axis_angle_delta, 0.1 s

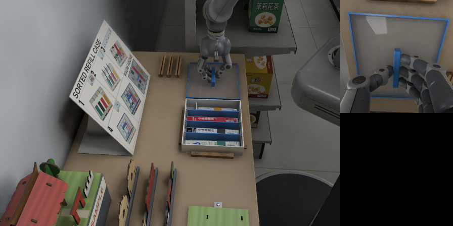R 530 -19 42, 0 0 -100, 81 59 0, 8, tips 0 -17 175, 30 15 178, 0 15 178, -30 15 178. Base. Camera -67 861 894, 49 -50 -71, -75 -66 -4

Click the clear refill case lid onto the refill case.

position: 0.0 0.1 1.0; gripper: 0.0; thumb: 0.0 2.0 -1.0; index: 0.0 -1.1 -0.4; middle: 0.0 -1.2 -0.5; ring: 0.0 -1.1 -0.4
base: 0.0 0.0 0.0
